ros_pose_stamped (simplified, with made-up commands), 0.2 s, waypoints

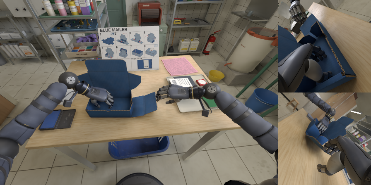R 490 -165 57, 30 45 -84, 8 87 49, 48, tips 15 15 124, 21 78 125, 4 78 125, -13 79 122, -27 80 109. L 508 158 18, 9 -1 -100, 9 100 0, 45, tips 15 -17 124, 21 -77 125, 4 -77 125, -13 -78 122, -28 -80 109. Base. Camera 126 -7 536, 67 -5 -74, -8 -100 0
right_pose: {position: {x: 0.4904, y: -0.1645, z: 0.0569}, orientation: {x: 0.076, y: 0.956, z: 0.247, w: 0.138}}
right_gripper: {position: 0.0477}
right_thumb: {thumb_x: 0.0153, thumb_y: 0.0154, thumb_z: 0.1242}
right_index: {index_x: 0.0208, index_y: 0.0780, index_z: 0.1253}
right_middle: {middle_x: 0.0037, middle_y: 0.0781, middle_z: 0.1250}
right_ring: {ring_x: -0.0126, ring_y: 0.0786, ring_z: 0.1219}
right_little: {little_x: -0.0272, little_y: 0.0801, little_z: 0.1090}
left_pose: {position: {x: 0.5081, y: 0.1577, z: 0.0177}, orientation: {x: 0.045, y: 0.998, z: -0.005, w: 0.048}}
left_gripper: {position: 0.0455}
left_thumb: {thumb_x: 0.0151, thumb_y: -0.0168, thumb_z: 0.1242}
left_index: {index_x: 0.0210, index_y: -0.0773, index_z: 0.1249}
left_middle: {middle_x: 0.0042, middle_y: -0.0773, middle_z: 0.1254}
left_ring: {ring_x: -0.0126, ring_y: -0.0776, ring_z: 0.1220}
left_little: {little_x: -0.0281, little_y: -0.0799, little_z: 0.1092}
base: {forward: 0.0000, left: 0.0000, turn_left: 0.000}

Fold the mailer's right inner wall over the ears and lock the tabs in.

right_pose: {position: {x: 0.4908, y: -0.1595, z: 0.0419}, orientation: {x: 0.076, y: 0.959, z: 0.235, w: 0.136}}
right_gripper: {position: 0.0480}
right_thumb: {thumb_x: 0.0154, thumb_y: 0.0155, thumb_z: 0.1243}
right_index: {index_x: 0.0207, index_y: 0.0777, index_z: 0.1253}
right_middle: {middle_x: 0.0035, middle_y: 0.0777, middle_z: 0.1250}
right_ring: {ring_x: -0.0125, ring_y: 0.0783, ring_z: 0.1219}
right_little: {little_x: -0.0272, little_y: 0.0805, little_z: 0.1090}
left_pose: {position: {x: 0.5100, y: 0.1586, z: 0.0078}, orientation: {x: 0.040, y: 0.998, z: -0.001, w: 0.047}}
left_gripper: {position: 0.0521}
left_thumb: {thumb_x: 0.0153, thumb_y: -0.0147, thumb_z: 0.1249}
left_index: {index_x: 0.0209, index_y: -0.0857, index_z: 0.1255}
left_middle: {middle_x: 0.0042, middle_y: -0.0774, middle_z: 0.1255}
left_ring: {ring_x: -0.0126, ring_y: -0.0777, ring_z: 0.1220}
left_little: {little_x: -0.0280, little_y: -0.0799, little_z: 0.1092}
